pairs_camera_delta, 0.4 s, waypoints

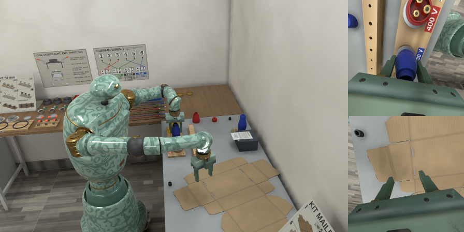R 142 288 1368, 6 87 49, 88 -28 39, 66. L 12 92 1784, 6 87 49, -100 8 -2, 51. Base. Camera 1045, -6 -87 -49

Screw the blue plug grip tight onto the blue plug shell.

R: position x=+0 y=+0 z=+0 | L: position x=+0 y=+0 z=+0 grip=+15 | base forward=+0 left=+0 turn_left=+0.0
